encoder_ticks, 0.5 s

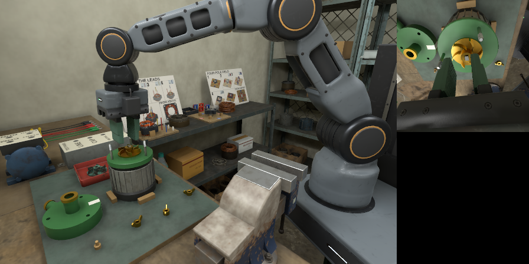R joints 15 29 76 0 71 -132, 571 -140 1081, 6 -1 -100, -89 -45 -6, 26. Torso joints 499. Base. Camera 546 368 1259, -26 -90 -34, -96 29 -2
2218,2373,2917,2053,2860,550,26,499,0,0,2048

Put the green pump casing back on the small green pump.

2115,2354,2961,1968,2541,531,46,499,0,0,2048
